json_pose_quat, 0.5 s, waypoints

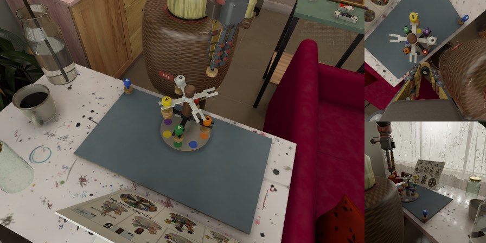R 253 188 263, 1 -2 -100, -57 -82 1, 24. Camera 782 330 680, -55 -23 -80, -45 89 5
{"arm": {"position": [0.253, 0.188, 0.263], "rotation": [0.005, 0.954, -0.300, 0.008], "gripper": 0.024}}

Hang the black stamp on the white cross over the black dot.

{"arm": {"position": [0.267, 0.239, 0.216], "rotation": [0.002, 0.888, -0.460, 0.004], "gripper": 0.019}}
